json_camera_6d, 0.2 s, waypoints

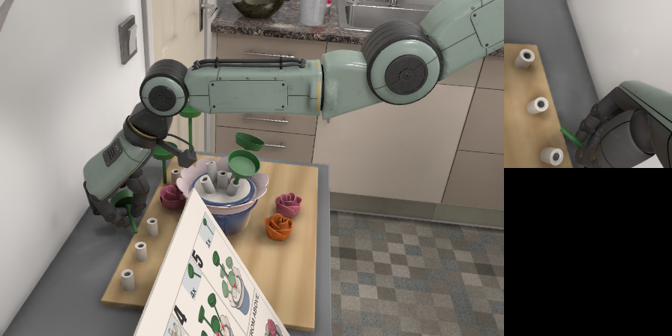R -219 79 912, 5 62 78, -91 36 -22, 3, tips 19 45 149, 31 67 150, 8 67 150, -13 49 72. Camera 603, 5 -85 -52
{"arm": {"position": [-0.219, 0.079, 0.912], "rotation": [0.414, 0.698, -0.584, -0.909, 0.355, -0.219], "gripper": 0.003, "thumb": [0.019, 0.045, 0.149], "index": [0.031, 0.067, 0.150], "middle": [0.008, 0.067, 0.150], "ring": [-0.013, 0.049, 0.072]}}

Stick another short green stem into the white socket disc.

{"arm": {"position": [-0.219, 0.077, 0.909], "rotation": [0.414, 0.698, -0.584, -0.909, 0.356, -0.218], "gripper": 0.000, "thumb": [0.020, 0.055, 0.146], "index": [0.030, 0.061, 0.148], "middle": [0.007, 0.062, 0.148], "ring": [-0.013, 0.050, 0.070]}}
